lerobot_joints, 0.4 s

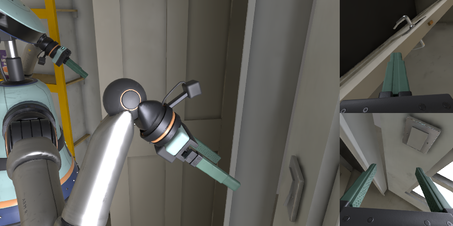R joints -5 67 62 124 -112 105 22, 356 -518 1210, 73 -23 -64, -31 -95 0, 80. L joints -25 76 90 138 -62 95 -97, 284 303 1234, 66 -34 -67, -33 67 -67, 0. Torso joints 383. Camera 58 -837 1483, 46 81 -35, 87 -49 1
{"right_j1.pos": -4.5, "right_j2.pos": 66.9, "right_j3.pos": 61.7, "right_j4.pos": 123.8, "right_j5.pos": -111.6, "right_j6.pos": 105.3, "right_j7.pos": 21.8, "right_grip.pos": 100, "left_j1.pos": -25.0, "left_j2.pos": 75.8, "left_j3.pos": 89.8, "left_j4.pos": 138.1, "left_j5.pos": -62.4, "left_j6.pos": 94.5, "left_j7.pos": -96.8, "left_grip.pos": 0, "t1.pos": 383.0}

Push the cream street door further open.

{"right_j1.pos": -4.5, "right_j2.pos": 66.9, "right_j3.pos": 61.6, "right_j4.pos": 123.8, "right_j5.pos": -111.6, "right_j6.pos": 105.3, "right_j7.pos": 21.8, "right_grip.pos": 100, "left_j1.pos": -26.0, "left_j2.pos": 108.3, "left_j3.pos": 89.3, "left_j4.pos": 134.2, "left_j5.pos": -67.4, "left_j6.pos": 94.6, "left_j7.pos": -75.0, "left_grip.pos": 1, "t1.pos": 383.2}
